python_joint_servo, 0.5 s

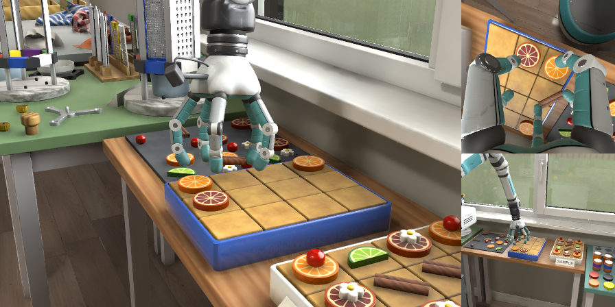R joints 17 57 98 -26 32 -51, 529 -206 95, -13 -20 -97, 54 81 -24, 100, tips 0 -58 147, 54 -18 146, 34 46 147, -34 46 146, -55 -18 146. Torso joints 802. Base. Camera 211 -940 400, 38 85 -35, 91 -41 -1
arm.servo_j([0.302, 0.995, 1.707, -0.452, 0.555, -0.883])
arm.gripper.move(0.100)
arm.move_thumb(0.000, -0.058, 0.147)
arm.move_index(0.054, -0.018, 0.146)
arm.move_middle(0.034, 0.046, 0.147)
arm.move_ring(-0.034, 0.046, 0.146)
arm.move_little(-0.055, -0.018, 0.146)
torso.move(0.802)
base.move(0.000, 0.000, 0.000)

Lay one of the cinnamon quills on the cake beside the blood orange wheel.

arm.servo_j([0.437, 1.067, 1.572, -0.396, 0.628, -0.892])
arm.gripper.move(0.085)
arm.move_index(0.055, -0.018, 0.147)
arm.move_middle(0.029, 0.045, 0.147)
arm.move_ring(-0.030, 0.046, 0.146)
